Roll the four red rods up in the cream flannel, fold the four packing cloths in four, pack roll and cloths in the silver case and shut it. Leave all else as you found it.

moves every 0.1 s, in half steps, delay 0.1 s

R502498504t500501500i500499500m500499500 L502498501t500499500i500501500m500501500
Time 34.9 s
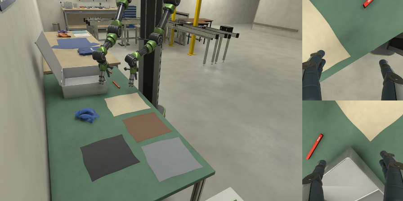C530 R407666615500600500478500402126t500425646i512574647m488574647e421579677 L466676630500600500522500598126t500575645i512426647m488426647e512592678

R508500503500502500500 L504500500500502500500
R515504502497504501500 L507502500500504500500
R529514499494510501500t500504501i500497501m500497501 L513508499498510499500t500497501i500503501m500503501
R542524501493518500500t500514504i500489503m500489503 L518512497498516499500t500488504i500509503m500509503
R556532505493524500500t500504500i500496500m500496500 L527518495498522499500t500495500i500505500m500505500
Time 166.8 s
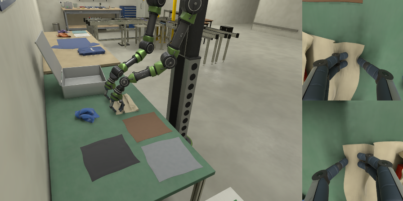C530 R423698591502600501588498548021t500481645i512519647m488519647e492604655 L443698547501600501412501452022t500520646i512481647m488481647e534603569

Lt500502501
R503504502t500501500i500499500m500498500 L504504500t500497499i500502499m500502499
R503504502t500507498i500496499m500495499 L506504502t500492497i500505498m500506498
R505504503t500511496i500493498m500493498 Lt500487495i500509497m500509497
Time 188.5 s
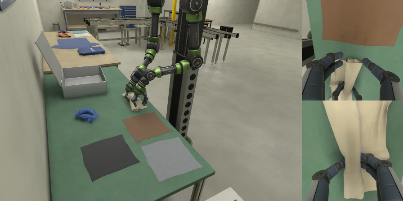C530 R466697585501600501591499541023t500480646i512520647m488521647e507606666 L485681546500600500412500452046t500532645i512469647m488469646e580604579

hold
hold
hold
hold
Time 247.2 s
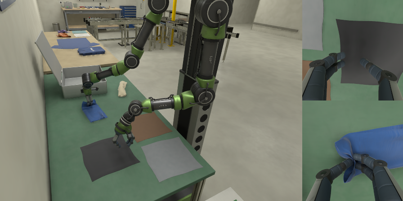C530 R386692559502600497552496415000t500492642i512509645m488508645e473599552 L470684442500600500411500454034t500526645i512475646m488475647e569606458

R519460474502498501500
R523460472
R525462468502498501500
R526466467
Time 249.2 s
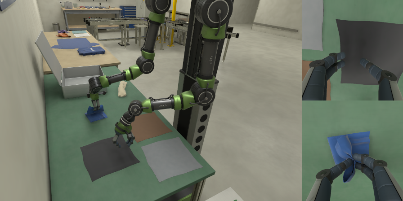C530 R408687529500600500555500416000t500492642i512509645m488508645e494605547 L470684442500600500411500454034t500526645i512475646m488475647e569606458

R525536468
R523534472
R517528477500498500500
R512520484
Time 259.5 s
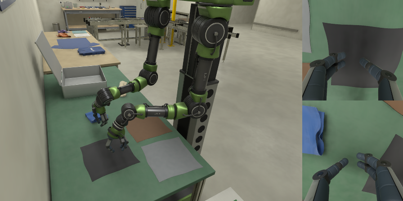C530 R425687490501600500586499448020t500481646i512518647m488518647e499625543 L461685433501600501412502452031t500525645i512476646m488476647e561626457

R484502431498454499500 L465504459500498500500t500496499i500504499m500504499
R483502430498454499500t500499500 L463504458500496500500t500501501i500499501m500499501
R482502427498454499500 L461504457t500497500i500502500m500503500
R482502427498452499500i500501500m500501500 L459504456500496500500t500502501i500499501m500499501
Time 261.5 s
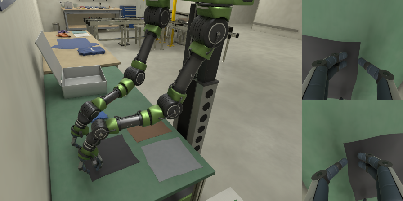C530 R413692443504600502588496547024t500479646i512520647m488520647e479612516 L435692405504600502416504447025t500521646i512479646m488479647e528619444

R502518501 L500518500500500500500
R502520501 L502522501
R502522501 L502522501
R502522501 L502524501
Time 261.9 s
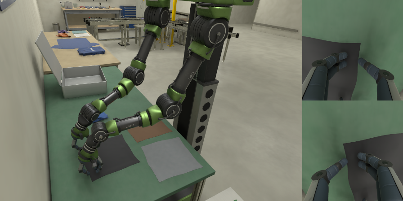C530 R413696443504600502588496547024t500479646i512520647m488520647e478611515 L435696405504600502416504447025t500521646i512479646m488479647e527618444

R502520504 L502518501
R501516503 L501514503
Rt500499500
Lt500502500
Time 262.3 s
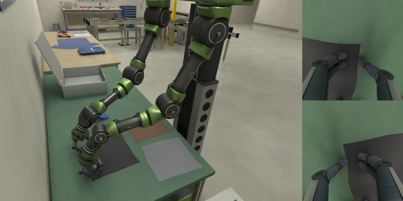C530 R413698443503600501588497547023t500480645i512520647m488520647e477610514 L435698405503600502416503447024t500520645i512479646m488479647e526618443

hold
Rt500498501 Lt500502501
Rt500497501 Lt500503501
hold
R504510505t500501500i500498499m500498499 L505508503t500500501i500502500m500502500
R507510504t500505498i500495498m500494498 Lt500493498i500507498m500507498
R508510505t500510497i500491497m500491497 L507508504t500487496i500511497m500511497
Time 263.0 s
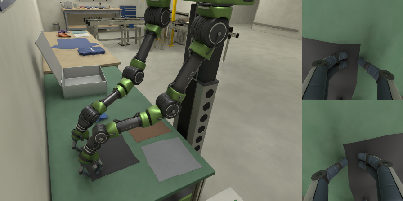C530 R413698443503600501588497547022t500480645i512520646m488520646e477610513 L435698405503600502416503447023t500520645i512480646m488480647e526618443

R510508506t500516494i500487496m500487496 L510508506t500481492i500515495m500515494
R509506508t500516493i500487495m500487495 Lt500484493i500513495m500513495
R507504507t500512495i500489497m500489497 L508502505t500489496i500510497m500510497
R507502507t500509497 L508502505
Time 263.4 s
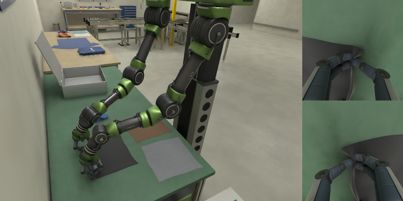C530 R414699443503600502588496547000t500493640i512509643m488510643e478611514 L436699405503600502416504447000t500507640i512490643m488491643e527618444

R507502507t500509497i500492498m500491498 L508502505
R507502507t500510496i500491497m500491497 L508502505t500490496i500510497m500510497
R507504507m500490497 L508504505
R507504507t500511495 L508504505m500510496
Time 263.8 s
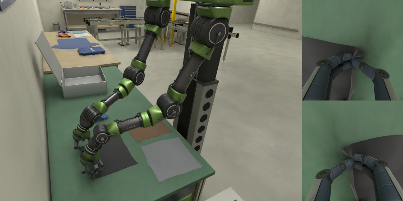C530 R414698444503600502588496547000t500493641i512508644m488509644e478612515 L437698406503600502416504447000t500507641i512490644m488492644e528619444

R508504505 L508504505t500489495i500511496m500510496
R508504505i500490496m500490496 L508504505
hold
hold
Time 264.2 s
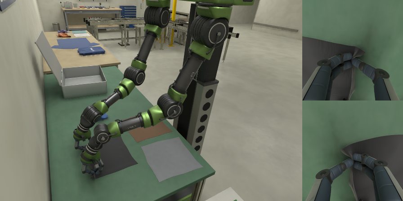C530 R415698444503600502588496547000t500493641i512508644m488509644e479612516 L437698406503600502415504447000t500507641i512491644m488492644e528619444

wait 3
R506500506 L507500504
R507494507500500500500 L508494505
R511486509 L512486507499500502500m500511496
R514476511499500502500m500489496 L515476510t500488495
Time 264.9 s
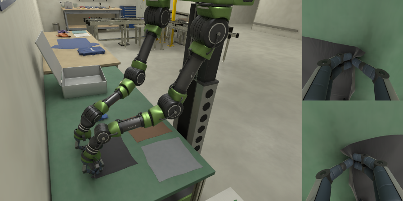C530 R416698444503600502588496547000t500493641i512508644m488509644e480613517 L438698407504600502416504447000t500507641i512490644m488492644e530620445

R516468512498500503500 L517468511498500503500
R519464514497500505500t500512495 L520464513498500503500i500512495m500511495
R522462514497500505500 L525464513497500505500t500487494
R525462516496500507500 L526462514496500507500
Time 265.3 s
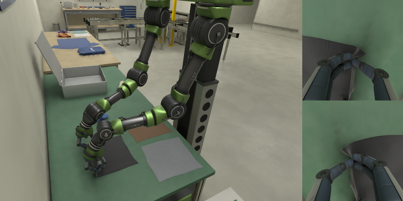C530 R418693446501600500588499547000t500493641i512508644m488509645e485617522 L440693408501600501415502447000t500507642i512490645m488492645e535622447

R530462519496500510500i500490496m500488495 L532460518495500508500
R536460522495500511500t500513494 L537460521494500510500i500513495
R539462525494500513500 L540462523493500512500
R541464526493500515500i500489496 L542464524491500514500
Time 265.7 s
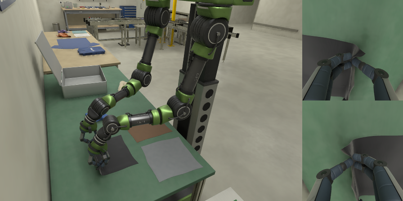C530 R423687449496600498588505547000t500493642i512508644m488509645e492621530 L445687411496600498416496447000t500507642i512490645m488492645e545624451

R541470526492500516500m500487495 L543470525490500515500m500512495
R543474525489500517500 L543474525489500517500
R543478525488500519500i500489495 L543478525488500519500
R545480526489500521500m500487494 L545480526487502520500
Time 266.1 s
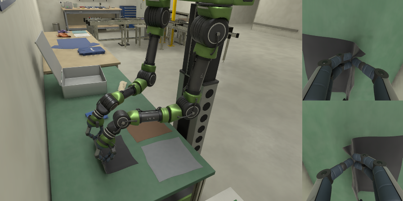C530 R429682453487599492587515547000t500493642i512508645m488509645e500624539 L452682415487599492416485447000t500507642i512490645m488493645e558626456

R544484528489500521500t500514493 L545484526487502520500
R544488528489500521500 L547488527486502522500
R544496528489500521500 L545494526487500520500
R545502526489500521500 L545502526487500520500
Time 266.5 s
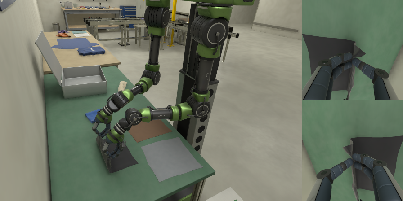C530 R436679457475596486584529545000t500493642i512508645m488509645e507626550 L459679419476596485419471450000t500507642i512490645m488493645e572625460

R545508526489498521500 L543508525487500520500
R542512527489498521500 L543512525487500520500t500486493
R542516527489500521500 L543516525489500521500
R542518527488500519500 L543518525490500520500
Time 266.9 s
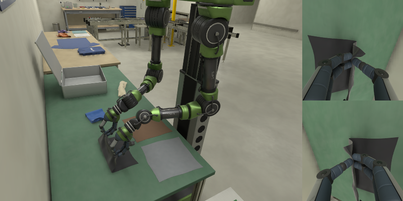C530 R443681461463591480580542543000t500493642i512508645m488509645e512626560 L466680423465591478423458452000t500507642i512491645m488493645e584623462

R541520526489500517500 L543522525489502517500
R539522525489500517500 L542522524489502517500
R539526525492500516500 L540526523490502515500
R539530525493500515500 L540528523490500515500
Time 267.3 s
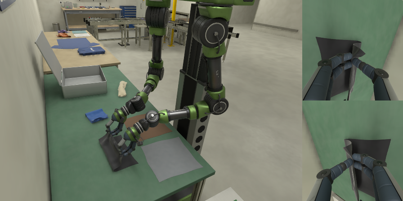C530 R450684465454585475575552540000t500493642i512508645m488509645e513625567 L473684427456585473427448455000t500507642i512491645m488493645e593621461

R539534525493500515500 L540532523491500514500
R539538525493500515500 L540536523491500514500
R537538523493500512500 L538536522493500512500
R534536521494500510500 L533534519494500513500
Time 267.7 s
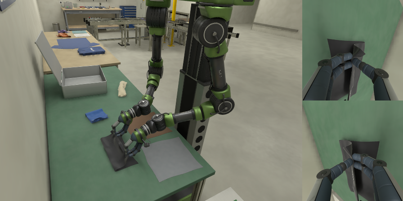C530 R456689469447580471570560538000t500493642i512508645m488509645e512625571 L479689430450580469431441458000t500507642i512491645m488493645e598619458

R526530519496500507500 L526528514496502510500
R518522513498500506500 L520520510496502507500
R509514508 L510512506i500513495
Ri500489495 L505506503499500502500
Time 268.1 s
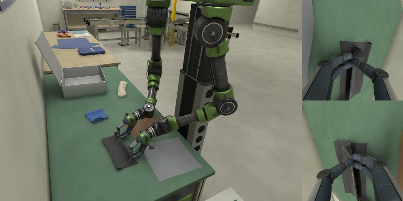C530 R460694471444576469567564536000t500493642i512508645m488509645e511624572 L483694433445577467434436460000t500507642i512491645m488493645e599618456

hold
hold
hold
R499498502 L500496500t500486493
R497496501501500498500t500508496i500494497m500492497 L498494499501500498500t500491496i500508497m500507497
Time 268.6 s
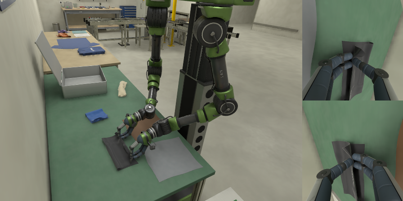C530 R460694471443576469567565537000t500493642i512508645m488509645e511624572 L483694433445576467435436460000t500508642i512491645m488493645e599618455

R496494500t500498501i500502500m500501500 L497492498t500502501i500499500m500497500
R494492498500500496500t500490503i500509502m500507502 L496492495502500497500t500509503i500493501m500491502
R497492498502500494500t500489503i500509502m500509502 L495492497503500495500t500511503i500491501m500490502
R498492499503500492500 L497492498504500493500
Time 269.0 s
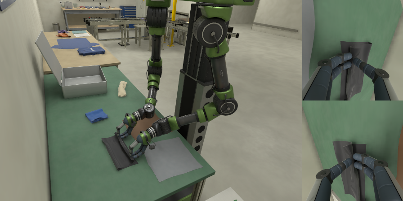C530 R459693471445578470568563537010t500486644i512514646m488513646e511624572 L483693432446578468433437460010t500514645i512487646m488487646e599618456

R502494501505500492500t500496501 L500494500505500492500t500504501i500496501
R505496503506500490500m500501500 L505498503506500490500m500499500
R508500505507500488500 L511500505509498486500
R512500507508500484500 L515500507510500485500
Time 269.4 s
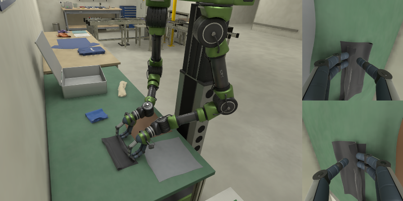C530 R460693472449582472572558539018t500482645i512517647m488517647e512624573 L483693433451582470430443457018t500518646i512482647m488483647e600618457

R515500510510500480500 L516502508510500480500
R516500512511500479500 L518502509511500479500
R518502513512500477500 L518502509513500480500
R518502513511500479500 L519502507513500480500
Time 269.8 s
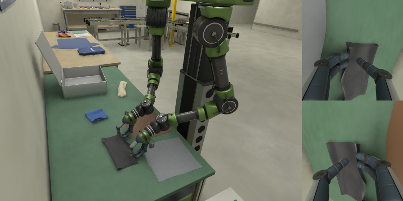C530 R463693473459589478578546542018t500482645i512517647m488517647e512624574 L486694434461589476424454454018t500518646i512482647m488483647e600618458

R518504513511500479500 L519502507513500480500
R518502513511500479500 L521502508513500480500
R518504513511500479500 L521502508513500480500
R518502513510500480500 L522502509513500480500
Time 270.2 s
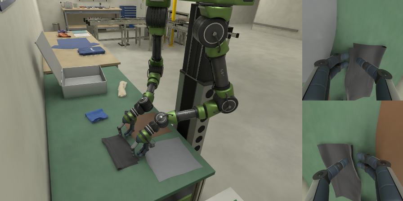C530 R466694476471594484583534545018t500482645i512517647m488517647e513624574 L490694435471594482420466451018t500518646i512482647m488483647e601618460

R518504513510500480500 L521504508511500479500
R516502512510500480500 L518504509512502481500
R512502510512500481500 L515504507512502481500
R508502510511500483500 L511502505511500483500
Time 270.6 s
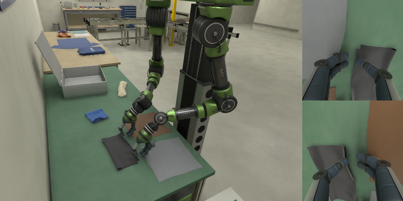C530 R469695478481598489586521546018t500482645i512517647m488517647e514624573 L493695437482598489417479449018t500518646i512482647m488483647e599618462

R505498508510500485500 L507498504510498485500
R500494507508502484500m500501500 L503492502510496485500t500501500m500499500
R498486506507504485500 L502486501510494485500
R496480507507504485500t500499500i500501500 L501480498509492486500
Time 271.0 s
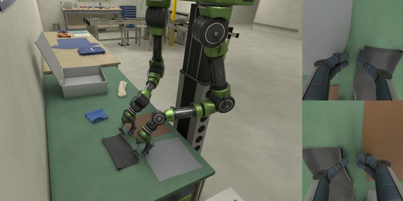C530 R469694479490599495588511546018t500482645i512517647m488518647e514624572 L494694437491599495416489447019t500519646i512482647m488483647e597619463

R495476508506504487500 L500476500507490488500
R493474512506504490500 L498474499505486492500t500501500i500499500m500499500
R486476519504506493500i500501500 L497476501504482493500
R478474527503506495500t500499500i500501500m500501500 L493474500503478495500t500502500i500498500m500498500
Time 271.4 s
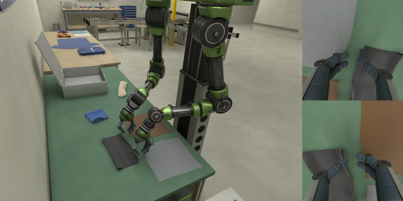C530 R468690481497600498590504544020t500481645i512518647m488518647e515625570 L494690437497600498420496440021t500520646i512482647m488482647e594620462

R465474537502506497500 L486472500502472497500
R451472547501506498500t500499500i500501500m500502500 L479472503501468498500t500502500i500498500m500498500
R439472559501508498500i500501500m500501500 L475470506501462498500i500498500m500498500
R432470563501508498500t500499500i500501500m500501500 L470470507501458498500t500502500i500497500m500498500
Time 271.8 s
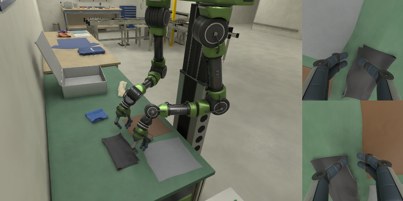C530 R461686488499600499591502541022t500480646i512519647m488519647e519624571 L491686437499600499431498427024t500522646i512480647m488480647e589622460

R430470567501508498500i500501500 L469470509501456498500m500498500
R430472567501508498500t500499500i500501500m500501500 L469472509501458498500t500502500m500498500
R433476562 L471476508501462498500
R440480554502506501500 L474480507501466498500
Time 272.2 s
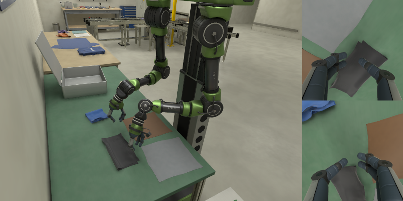C530 R449681499500600499593500537024t500479646i512520647m488520647e523624569 L486681438500600499451499413029t500523646i512478647m488478647e581624458

R453482544 L480484506501474498500
R468486532502504501500 L487488506500482500500
R484492518 L493492503500490500500
hold
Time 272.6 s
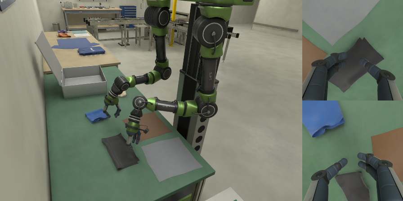C530 R442679505500600500594500535024t500479646i512520647m488520647e524624567 L483679439500600500462500407029t500524646i512478647m488477647e576625457

hold
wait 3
R496500502 L500500504500498500500
R491500506500502500500 L495500508500494500500
R483500513500506500500 L489502514500490500500
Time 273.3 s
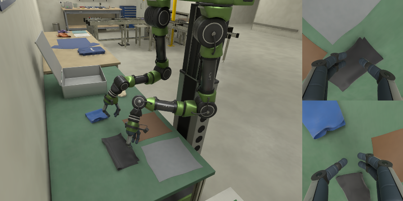C530 R441679505500600500594500535024t500479646i512520647m488520647e524624567 L483679439500600500463500407029t500524646i512478647m488477647e575625457

R475498517500508500500 L480502520500484500500
R465498523500512500500 L471506527499480502500
R457498527499514502500 L464506534499474502500
R449498532499516502500 L460508541499470502500
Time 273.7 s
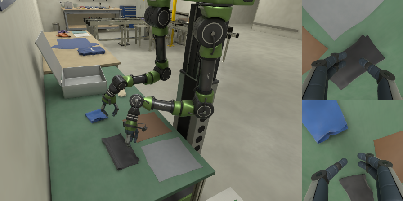C530 R437679508500600500595500530024t500479646i512520647m488520647e523625564 L479680443500600499472499404029t500524646i512478647m488477647e569626457

R444500536500516500500 L455508545500466500500
R440500538500518500500 L451510547498464499500
R438498539500518500500 L447510550498462499500
R435498539502520501500 L446512551498462499500
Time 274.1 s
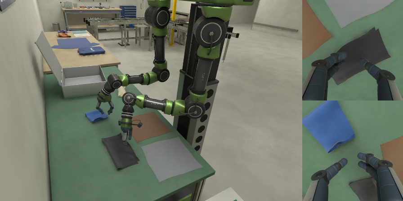C530 R427679514500600499598500520024t500479646i512520647m488520647e519625559 L471682450500600499491499400029t500524646i512478647m488477647e556626458

R437498540502520501500 L445512553500460500500
R437498540502520501500 L445514553500460500500
R440498538500518500500 L445514553499460502500
R444498536500516500500 L448516552497462501500
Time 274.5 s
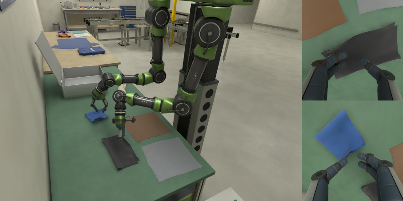C530 R416679520500600500600500509024t500479646i512520647m488520647e512626555 L462684459500600498514498401029t500524646i512478647m488477647e542624461

R449498532499516502500 L450516549498464499500
R456498529501514503500 L455514545500466500500
R463498524502512501500 L459514538500470500500
R473498516502508501500 L465516533500474500500
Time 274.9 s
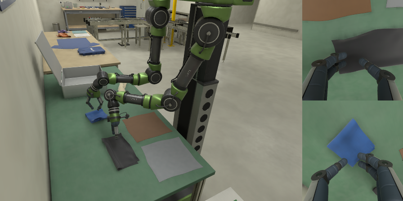C530 R407679525500600499600500500024t500479646i512520647m488520647e507626553 L453687467501600497535497406029t500524646i512478647m488477647e528620465

R482498510500506500500 L473516528500478500500
R491498506 L480516520500484500500
L488516516500488500500
L493518507
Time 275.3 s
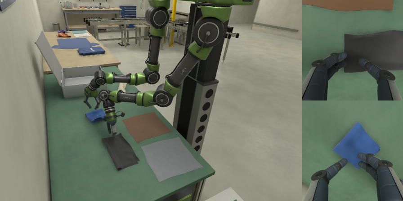C530 R404679527500600499600500497024t500479646i512520647m488520647e504626553 L448690471502600497546496411029t500524646i512478647m488477647e520616468

L498520503
L502524501
L503526499
L503528499
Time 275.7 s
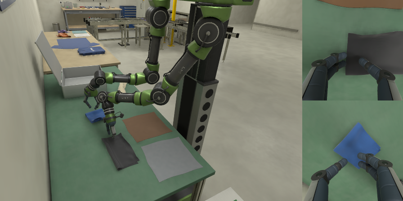C530 R404679527500600499600500497024t500479646i512520647m488520647e504626553 L447694472502600497548496412029t500524646i512478647m488477647e518615468

L503526499
L501522498
L503516499
Li500499500
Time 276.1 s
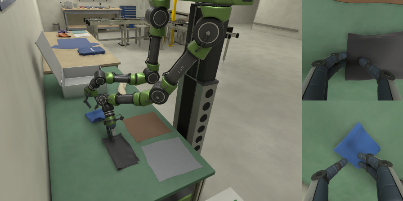C530 R404679527500600499600500497024t500479646i512520647m488520647e504626553 L447698472502600497548496412029t500524646i512478646m488478646e517614469

hold
hold
Li500498501
Lm500498501
Lt500499500i500497501
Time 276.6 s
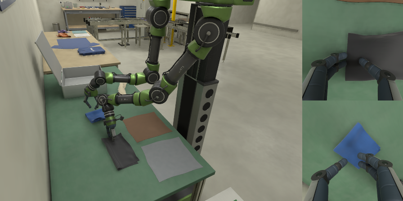C530 R404679527500600499600500497024t500479646i512520647m488520647e504626553 L447698472502600497548496412029t500524646i512478646m488478646e516614469

R501498498
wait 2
L505508496t500496499i500501500m500501500
Lt500490497i500506498m500506498
L506508494t500483494i500512496m500512496
L507508493t500481492i500515495m500516495
L507506493t500485494i500513496
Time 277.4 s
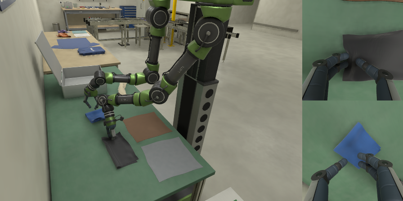C530 R404679527500600499600500497024t500479646i512520647m488520647e504626553 L447699472502600497547496412006t500510641i512487643m488487643e517614469

L507502493i500510498m500510498
L508500495t500494499i500507499m500507499
L508500495i500507499m500507499
L507500493t500493498i500508498m500508498
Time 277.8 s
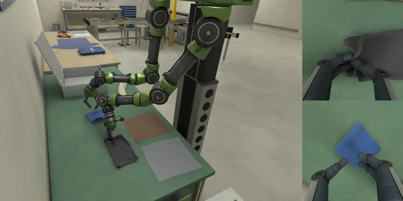C530 R404679527500600499600500497024t500479646i512520647m488520647e504626553 L448699471502600497548496412000t500505640i512492643m488492643e517614468

L507502493t500492497i500509497m500509497
L507502493t500491497
L507502493t500491496i500510496m500509496
L508502491t500490496m500510496
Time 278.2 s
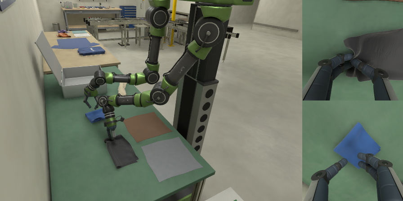C530 R404679527500600499600500497024t500479646i512520647m488520647e504626553 L448698470502600497547496412000t500505640i512492644m488492644e518615468

L508502491
hold
Li500511496
Lm500511496
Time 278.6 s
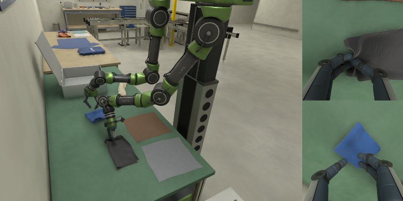C530 R404679527500600499600500497024t500479646i512520647m488520647e504626553 L449698469502600497547497412000t500505641i512493644m488493644e519615467

hold
Lt500490495
Lt500489495i500512495m500511495
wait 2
L506500494
L508494491502500501500
L512486484m500512495
L513476480503500502500
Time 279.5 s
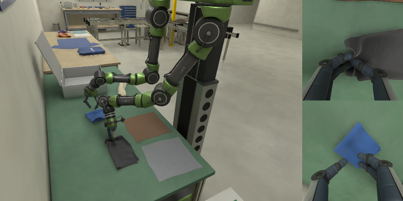C530 R404679527500600499600500497024t500479646i512520647m488520647e504626553 L449698468501600497548497412000t500504641i512493645m488493645e521616467

L515470476503500502500
L518466476505498503500t500488494
L519464474507498504500
L521464471508498505500
